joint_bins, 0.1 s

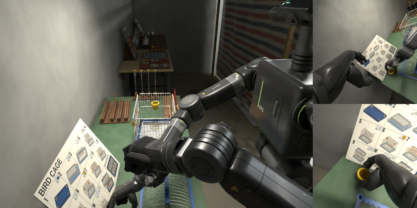R joints 64 -5 -94 51 28 -40 91, 588 150 38, 9 37 -92, 99 0 10, 40, tips 15 17 124, 23 72 125, 7 73 125, -10 40 60, -21 40 54. L joints 63 71 -41 106 98 -58 -11, 489 293 376, 26 -22 -94, -72 60 -35, 55, tips 15 -12 124, 24 -82 125, 6 -82 126, -10 -40 66, -21 -39 60. Torso joints 379. Base. Camera 454 698 752, 0 -90 -44, -100 1 -2

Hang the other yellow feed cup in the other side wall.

129 129 129 131 129 126 128 68 128 128 128 128 128 128 128 128 128 128 129 127 128 129 127 128 128 128 128 128 128 128 147 128 128 128 128 128 128 128 128 128 128 128 128 128 128 128 128 128 128 128
